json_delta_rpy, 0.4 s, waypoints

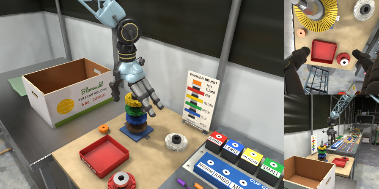R 734 186 233, 1 -2 -100, 41 -91 2, 111, tips 0 -69 176, 30 121 160, 0 66 178, -30 124 157. Camera 441 -408 664, 43 74 -51, 86 -51 0

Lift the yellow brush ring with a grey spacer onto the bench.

{"arm": {"position": {"x": 64.0, "y": 68.7, "z": -1.9}, "rotation": {"roll": -0.2, "pitch": 0.1, "yaw": -22.0}, "thumb": {"thumb_x": 0.0, "thumb_y": 0.5, "thumb_z": 0.1}, "index": {"index_x": 0.0, "index_y": 3.7, "index_z": -2.8}, "middle": {"middle_x": 0.0, "middle_y": 0.6, "middle_z": -0.1}, "ring": {"ring_x": 0.0, "ring_y": 0.1, "ring_z": -0.1}}}
